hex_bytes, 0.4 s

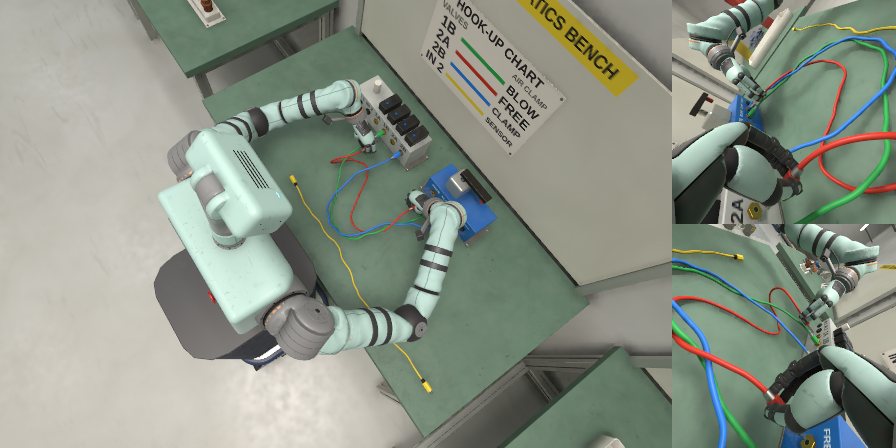R 282 1096 435, 8 99 11, -49 -5 87, 8, tips 12 27 104, 20 47 105, 4 48 105. L 138 1096 635, 12 99 4, -65 4 76, 8, tips 11 -29 105, 20 -48 105, 6 -51 106. Base. Camera 1183, 4 95 32, 100 -4 0

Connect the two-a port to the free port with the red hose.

72586A8E77D58126A3FFF8008008008008008008008008006DB70D8F384180C9BBFFF800800800800800800800800800800800800
